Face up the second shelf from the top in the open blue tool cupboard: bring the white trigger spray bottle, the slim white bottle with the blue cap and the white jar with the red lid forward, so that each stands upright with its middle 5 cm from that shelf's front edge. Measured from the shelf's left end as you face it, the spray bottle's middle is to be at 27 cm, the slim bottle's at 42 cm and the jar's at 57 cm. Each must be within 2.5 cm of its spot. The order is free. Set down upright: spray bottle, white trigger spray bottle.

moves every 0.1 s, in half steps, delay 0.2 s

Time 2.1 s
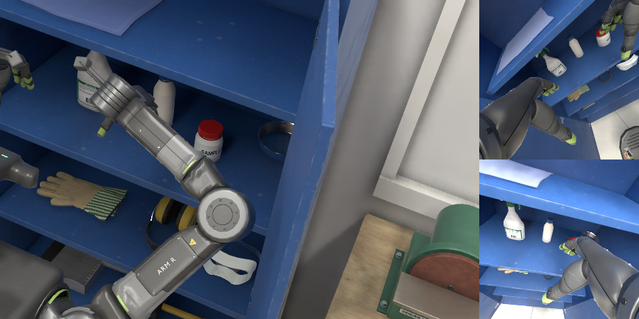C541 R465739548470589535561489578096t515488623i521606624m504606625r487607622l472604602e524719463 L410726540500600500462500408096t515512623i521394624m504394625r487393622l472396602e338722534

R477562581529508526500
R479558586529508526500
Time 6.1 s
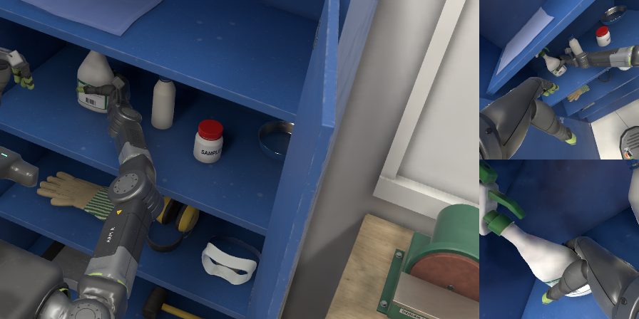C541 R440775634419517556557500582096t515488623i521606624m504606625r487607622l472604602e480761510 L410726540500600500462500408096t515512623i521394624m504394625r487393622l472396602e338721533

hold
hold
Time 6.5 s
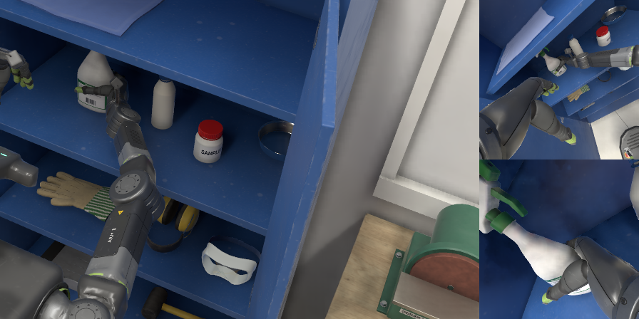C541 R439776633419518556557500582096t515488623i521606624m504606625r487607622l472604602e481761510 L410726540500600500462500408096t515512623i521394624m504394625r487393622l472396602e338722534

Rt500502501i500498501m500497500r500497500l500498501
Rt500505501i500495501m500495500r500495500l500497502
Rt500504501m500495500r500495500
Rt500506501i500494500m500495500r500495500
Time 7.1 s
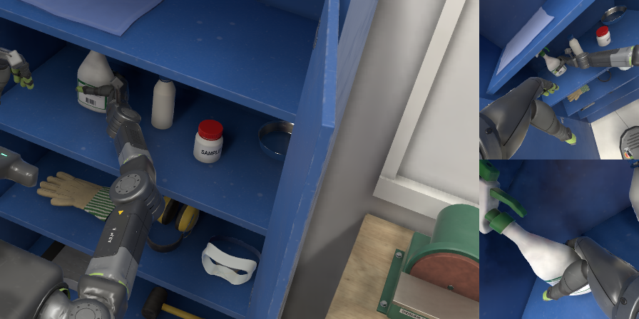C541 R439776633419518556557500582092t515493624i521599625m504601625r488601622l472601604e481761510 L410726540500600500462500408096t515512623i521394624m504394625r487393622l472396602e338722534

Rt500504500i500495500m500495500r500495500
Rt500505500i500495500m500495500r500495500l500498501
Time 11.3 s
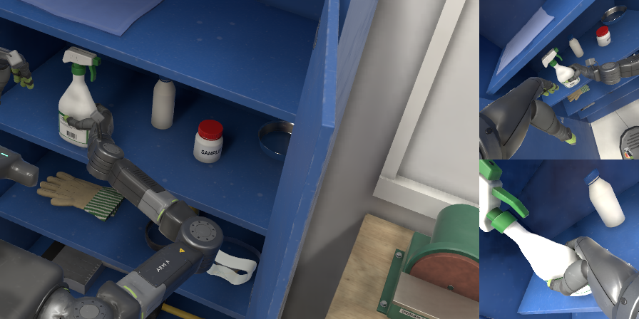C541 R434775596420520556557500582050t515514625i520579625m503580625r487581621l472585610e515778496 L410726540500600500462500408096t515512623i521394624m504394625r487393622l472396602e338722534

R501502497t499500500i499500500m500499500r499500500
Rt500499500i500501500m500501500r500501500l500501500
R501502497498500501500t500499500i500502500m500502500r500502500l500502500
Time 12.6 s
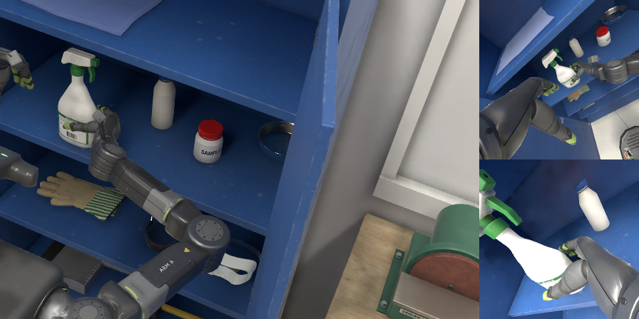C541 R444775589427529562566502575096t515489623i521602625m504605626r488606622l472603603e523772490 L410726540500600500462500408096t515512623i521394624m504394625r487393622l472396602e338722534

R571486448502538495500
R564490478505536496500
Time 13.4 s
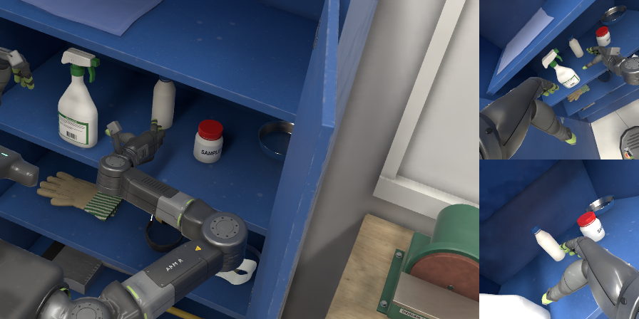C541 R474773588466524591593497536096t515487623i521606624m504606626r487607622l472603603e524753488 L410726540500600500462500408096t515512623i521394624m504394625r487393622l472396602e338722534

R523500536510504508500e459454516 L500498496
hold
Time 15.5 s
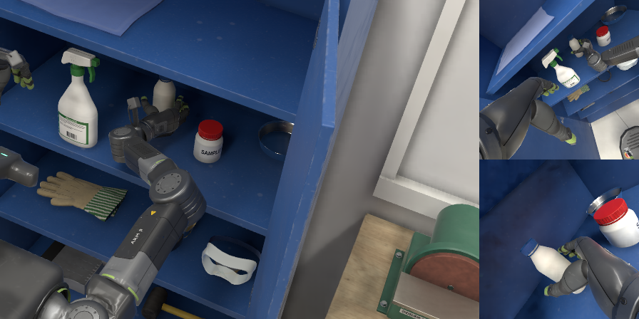C541 R486774620486512598599500514083t515500626i521597627m504599626r488600622l472600605e500751503 L410726540500600500462500408096t515512623i521394624m504394625r487393622l472396602e338722534

Ri500501499
Ri500503499
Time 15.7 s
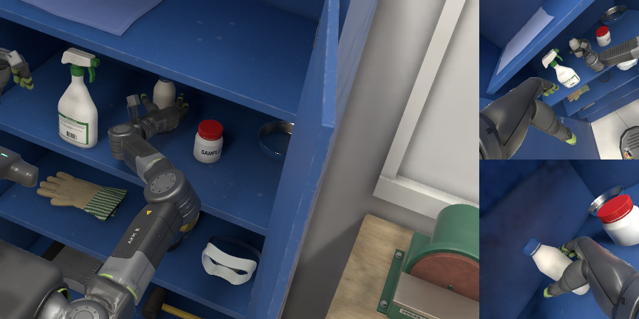C541 R486775621487512598599500513088t515495625i521597627m504599626r488600622l472600605e499752503 L410726540500600500462500408096t515512623i521394624m504394625r487393622l472396602e338722534

hold
hold
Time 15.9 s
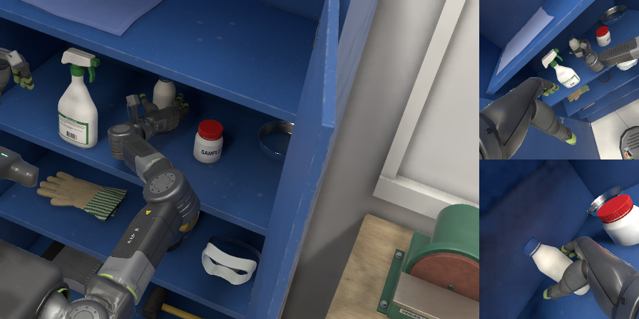C541 R486774621487512598599500513088t515494624i521596627m504599626r488600622l472600605e499752504 L410726540500600500462500408096t515512623i521394624m504394625r487393622l472396602e338722534

hold
R503496497
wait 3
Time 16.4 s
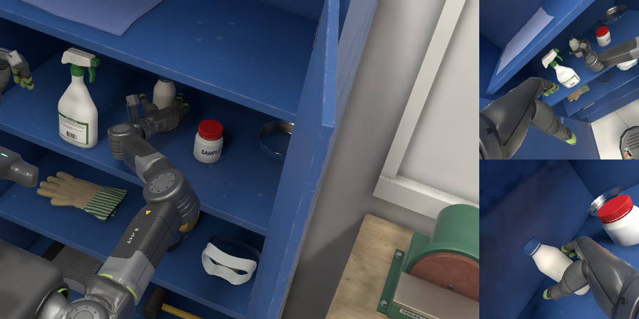C541 R486774621487512598599500513088t515494624i521596627m504599626r488600622l472600605e499752503 L410726540500600500462500408096t515512623i521394624m504394625r487393622l472396602e338722534

Rt500505500m500495500r500495500l500497501
hold
Rt500505500m500495500r500495500l500499501
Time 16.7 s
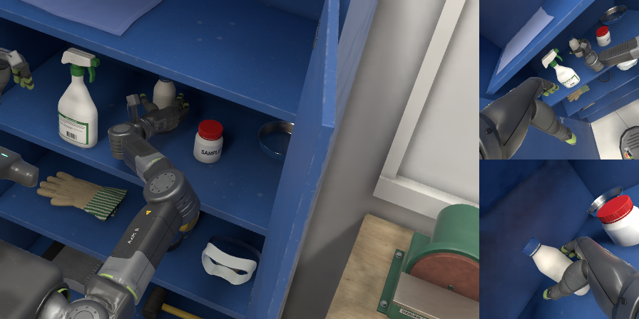C541 R486774621487512598599500513086t515496624i521596627m504598625r488599622l473599605e499752503 L410726540500600500462500408096t515512623i521394624m504394625r487393622l472396602e338722534

Rt500505500m500495500r500495500l500499501
Rt500505500m500495500r500495500l500494503
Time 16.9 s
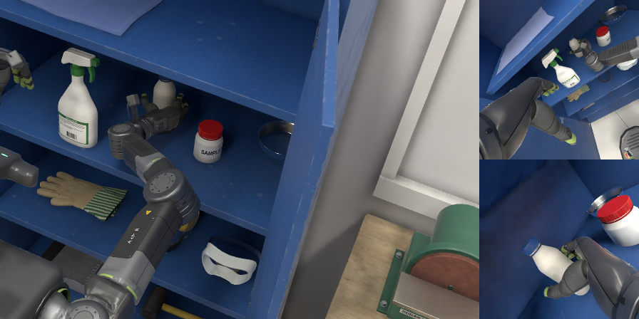C541 R486774621487512598599500513080t515500624i521596627m504594625r488595622l473597606e499752503 L410726540500600500462500408096t515512623i521394624m504394625r487393622l472396602e338722534

Rt500505500i500508498m500495500r500495500l500498501
Rt500504500m500495500r500495500l500496502
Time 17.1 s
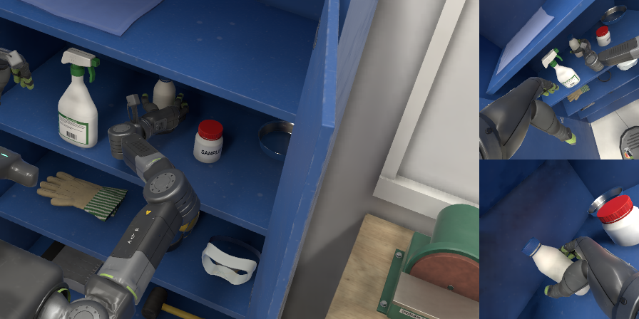C541 R486774621487512598599500513076t515503624i521596627m504591625r488591622l472596607e499752503 L410726540500600500462500408096t515512623i521394624m504394625r487393622l472396602e338722534

Rt500504500m500495500r500495500l500496502
Rt500504500m500495500r500495500
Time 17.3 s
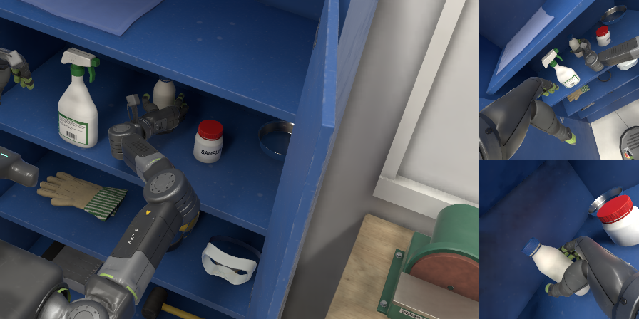C541 R486774621487512598599500513074t515505624i521601626m504588625r488588622l472594608e499752503 L410726540500600500462500408096t515512623i521394624m504394625r487393622l472396602e338722534

Rt500504500m500495500r500495500l500496501
Rt500504500m500495500r500495500l500497500
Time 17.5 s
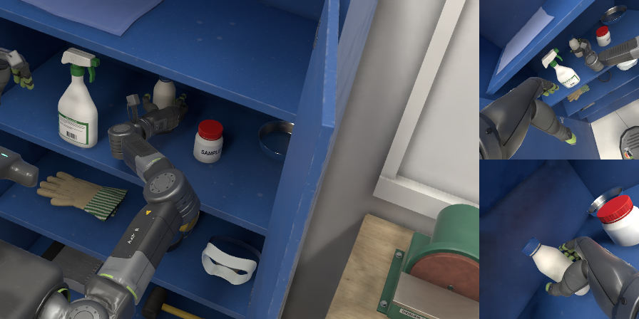C541 R486774621487512598599500513071t515508624i521603625m504585626r488585622l473589609e499752503 L410726540500600500462500408096t515512623i521394624m504394625r487393622l472396602e338722534

Rt500504500m500495500r500495500
Rt500504500m500495500r500495500l499501499
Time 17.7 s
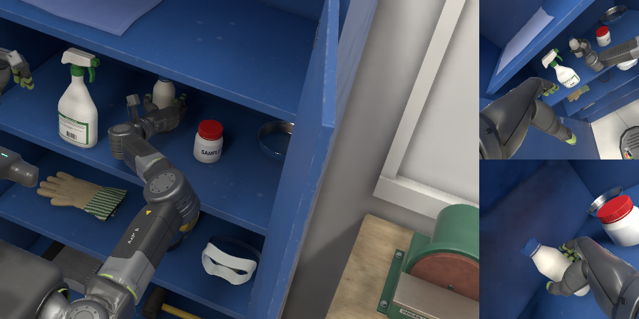C541 R486774621487512598599500513068t515510624i521603625m504582626r488582622l473585610e499752503 L410726540500600500462500408096t515512623i521394624m504394625r487393622l472396602e338722534

Rm500495500r500499500
Rt500508499i500496501m500498499r500507500l499506498
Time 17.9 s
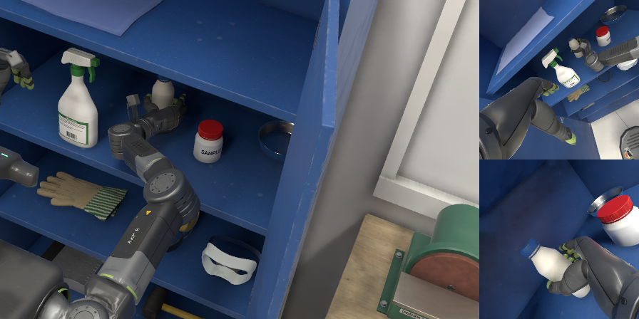C541 R486774621487512598599500513065t515511624i521603625m504579626r488580622l473583611e499752503 L410726540500600500462500408096t515512623i521394624m504394625r487393622l472396602e338722534

Rt501518498i500491503m500496499r500507500
Rt501526496i500487503m500493498
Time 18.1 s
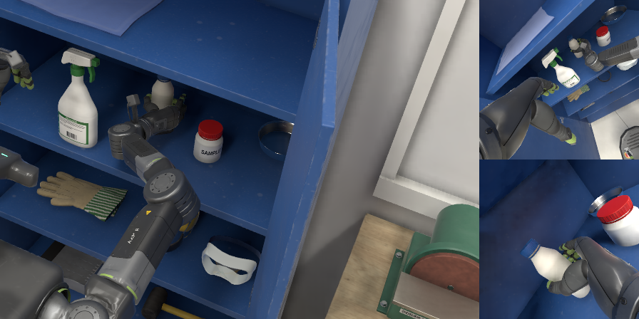C541 R486774621487512598599500513062t516513624i521601626m504580626r488584622l473584611e499752503 L410726540500600500462500408096t515512623i521394624m504394625r487393622l472396602e338722534

Rt501522496m500491498r500499500
R502492495t500519496i500491501m500484497r500497500l499501499
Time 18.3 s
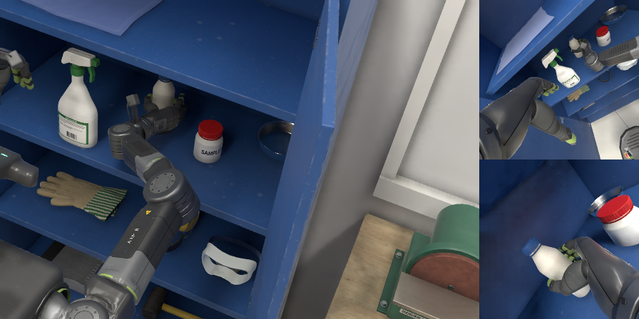C541 R486774621487512598599500513053t517519624i521592628m504584626r488587622l473585610e499752503 L410726540500600500462500408096t515512623i521394624m504394625r487393622l472396602e338722534

R501484493t499517496m500480496r500496500l499500499
R499474487t499518496m501479496r500495500l499500499
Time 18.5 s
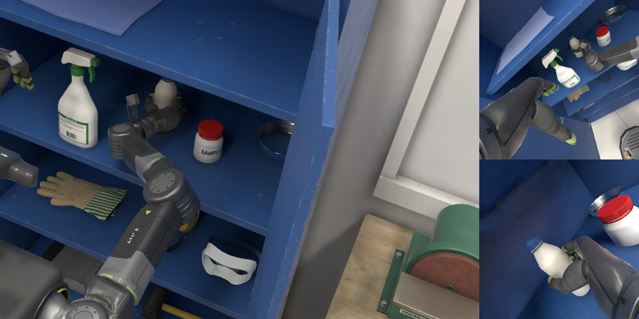C541 R486774621487512598599500513051t517520624i521589628m504584626r488586622l473585610e499752503 L410726540500600500462500408096t515512623i521394624m504394625r487393622l472396602e338722534

R495470478t499520496l499502498e508472488
R494474476
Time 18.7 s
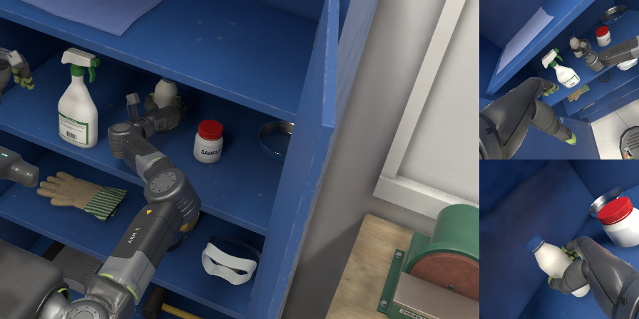C541 R486772620487512598599500513050t517519624i520587628m503582626r487584622l473582611e500750503 L410726540500600500462500408096t515512623i521394624m504394625r487393622l472396602e338722534

hold
R500494496
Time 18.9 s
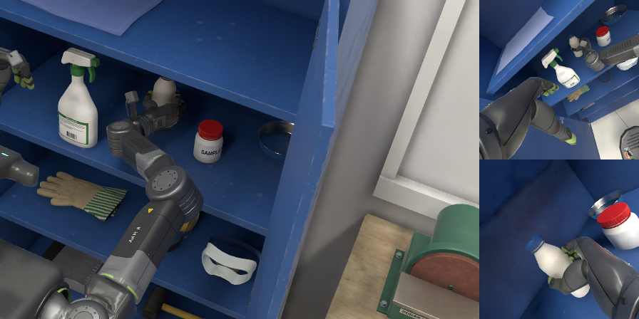C541 R485770618487512598599500513050t517519624i521586628m503582626r487584622l473583610e501747502 L410726540500600500462500408096t515512623i521394624m504394625r487393622l472396602e338722534

Rt498521495r500496499
hold
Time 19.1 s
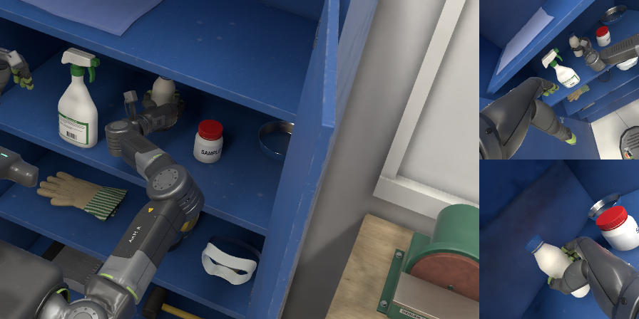C541 R485769618487512598599500513050t517519624i521586628m503582626r487583622l472585609e501747501 L410726540500600500462500408096t515512623i521394624m504394625r487393622l472396602e338722534

R499496494
R492496477
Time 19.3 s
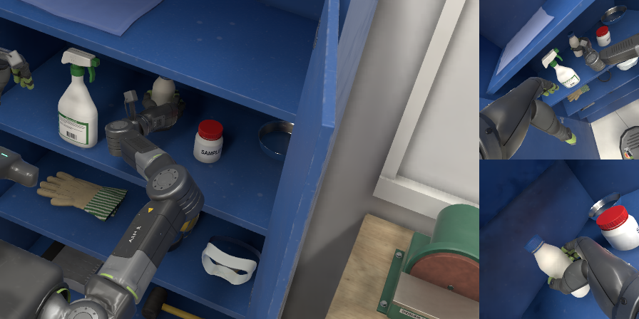C541 R485769618487512598599500513050t516519624i521586628m503582626r487583621l472585609e501747502 L410726540500600500462500408096t515512623i521394624m504394625r487393622l472396602e338722534

R486494458501500497500
R477496440
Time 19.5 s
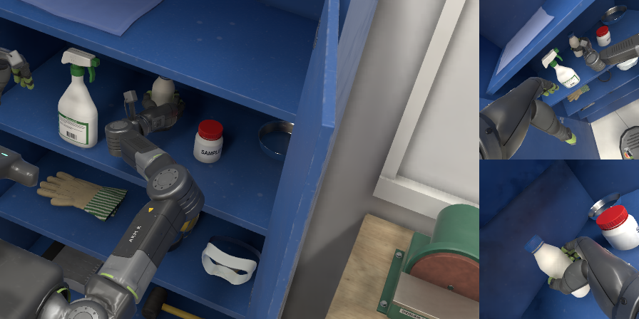C541 R484769616487512598599500513050t516519624i521586628m503582626r487583621l472585609e501746501 L410726540500600500462500408096t515512623i521394624m504394625r487393622l472396602e338722534

R473496429500500496500
R464496420500500496500
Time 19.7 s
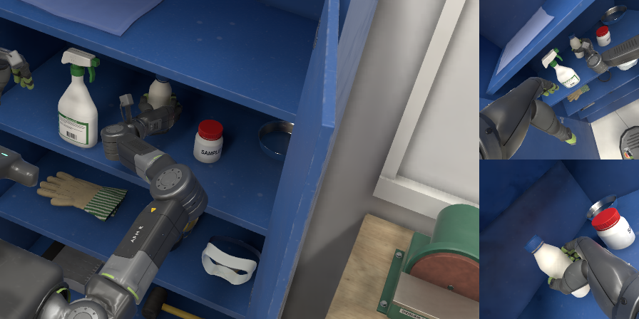C541 R481769609487512598599498513050t516519624i521586628m503582626r487583621l472585609e504744499 L410726540500600500462500408096t515512623i521394624m504394625r487393622l472396602e338722534

R464496415500500496500
R465498417500500496500t497521495i500500499e508472483
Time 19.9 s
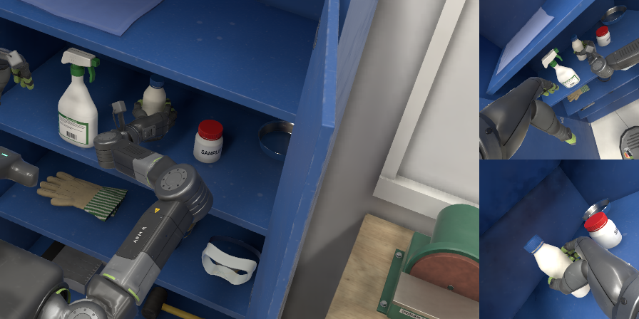C541 R478769603488513598599497513050t516519624i521586628m503582626r487583621l472585609e506741497 L410726540500600500462500408096t515512623i521394624m504394625r487393622l472396602e338722534

R469498426500500496500
R472504438500500496500i500499500m502482496r501497500
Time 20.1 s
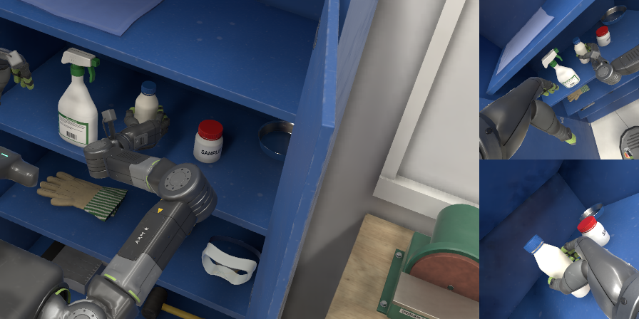C541 R473769592488513598599495513050t515519624i521586628m503582626r487583621l472585609e507739495 L410726540500600500462500408096t515512623i521394624m504394625r487393622l472396602e338722534

R479508448
R485514463501500497500
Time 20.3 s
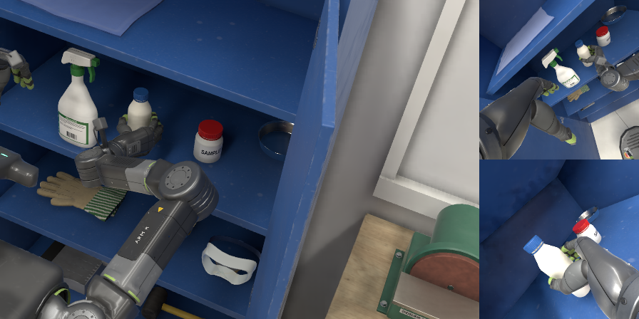C541 R471770587488513598599494513050t515519624i521586628m504582626r487584621l472585609e507737494 L410726540500600500462500408096t515512623i521394624m504394625r487393622l472396602e338722534

R490516474
R496516486
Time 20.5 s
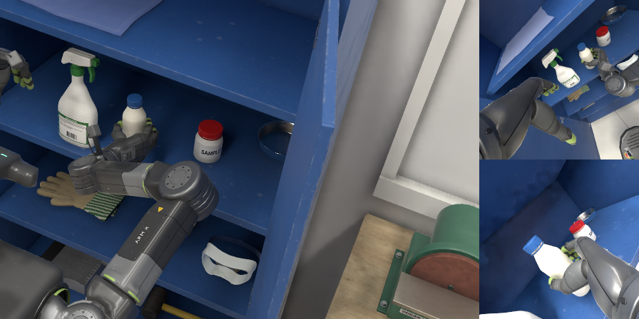C541 R469772583488513598599493513050t515519624i521585628m504582626r488584622l472585609e507737494 L410726540500600500462500408096t515512623i521394624m504394625r487393622l472396602e338722534

R499510494
hold
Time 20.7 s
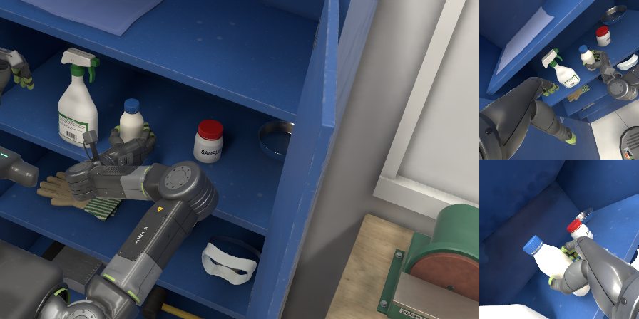C541 R469774582488513598599493513050t515518624i521585628m504582626r488584622l472585609e507738495 L410726540500600500462500408096t515512623i521394624m504394625r487393622l472396602e338722534

hold
R500500496t499516497m500486497r500498500
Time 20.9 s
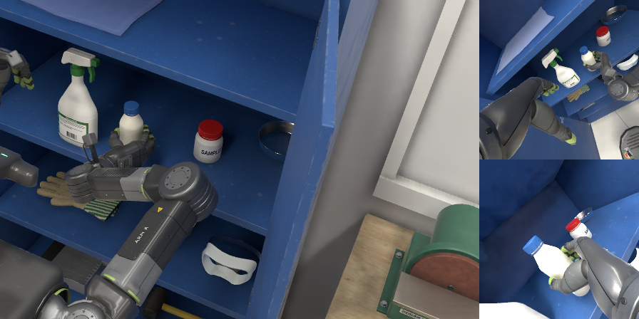C541 R469774582488513598599493513050t515519624i521585628m504582626r488584622l472585609e507738495 L410726540500600500462500408096t515512623i521394624m504394625r487393622l472396602e338722534

R501502497t500505499m500495499r500499500
Rt500499500i500501500m500501500r500501500
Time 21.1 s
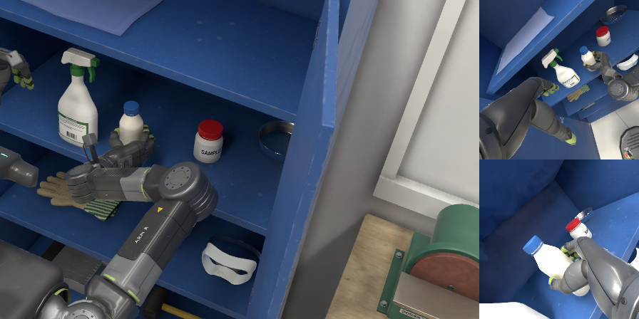C541 R469774582488513598599493513050t515518624i521585628m504582626r488584622l472585609e507738495 L410726540500600500462500408096t515512623i521394624m504394625r487393622l472396602e338722534

Rt499499500i500502500l500502500
Rt499498500i500502500m500502500r500502500l500503500
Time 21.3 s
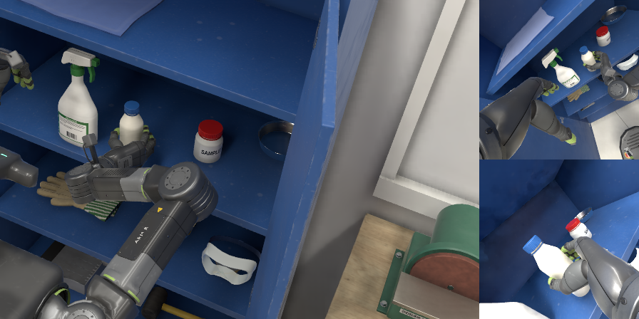C541 R469774582488513598599493513053t516517624i521586628m504584626r488585622l472585609e507738495 L410726540500600500462500408096t515512623i521394624m504394625r487393622l472396602e338722534

R501498493t499498500i500503500m500502500r500503500l500503500
R505498478t499493500i500507500m500507500r500506500l501504500
